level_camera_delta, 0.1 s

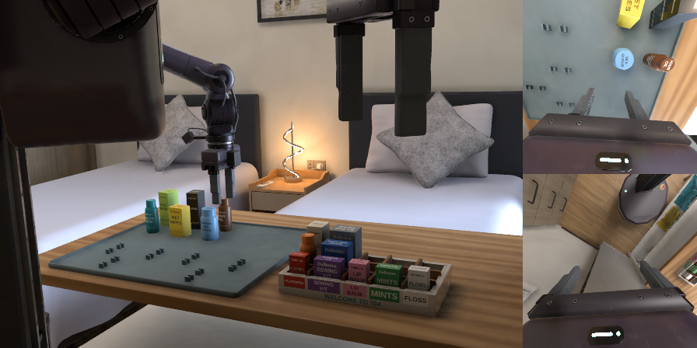R 91 44 473, 0 100 0, -20 0 98, 110. L -105 322 1407, 0 100 0, 44 0 90, 56. Base. Camera 448, -1 19 98, 100 4 0

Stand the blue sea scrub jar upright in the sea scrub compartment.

R500500500 L471503531500500500500 B500500500
